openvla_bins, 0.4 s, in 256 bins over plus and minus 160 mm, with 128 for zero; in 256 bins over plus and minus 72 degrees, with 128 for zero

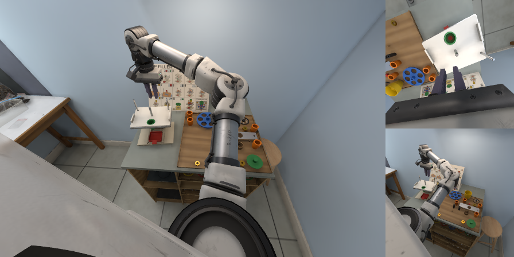R -186 -156 605, 1 67 74, -99 -9 10, 18. Base. Camera 1400, 0 -67 -74

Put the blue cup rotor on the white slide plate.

199 121 147 128 136 137 98 128 128 128
